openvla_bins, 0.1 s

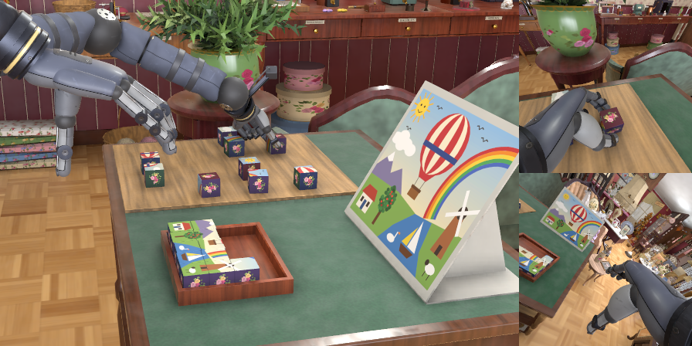R -163 -23 816, 19 90 38, 95 -26 15, 96, tips 15 -12 123, 21 106 124, 4 106 125, -13 107 122, -28 104 102. L 32 -82 1771, 56 70 44, 28 33 -90, 48, tips 15 -13 125, 24 -76 126, 6 -76 125, -10 -40 66, -21 -39 59. Camera 578, 2 -94 -35

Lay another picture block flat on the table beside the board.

128 128 128 128 128 128 255 128 128 128 128 128 128 128 128 128 128 128 128 128 128 128 128 128 128 128 128 128 107 128 127 128 128 129 128 128 129 128 128 128 128 128 128 128
